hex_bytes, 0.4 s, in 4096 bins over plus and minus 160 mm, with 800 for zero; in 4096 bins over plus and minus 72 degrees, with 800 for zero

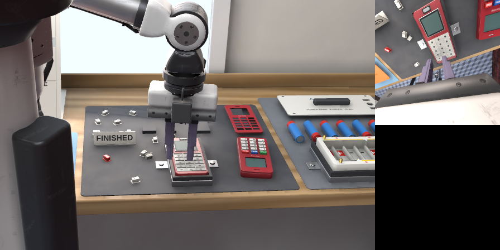R 14 499 858, 0 100 0, 100 0 -4, 24. Base. Camera 554, 2 46 89, 100 -5 0

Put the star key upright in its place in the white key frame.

88F7678077FF7FEB17C91800800800
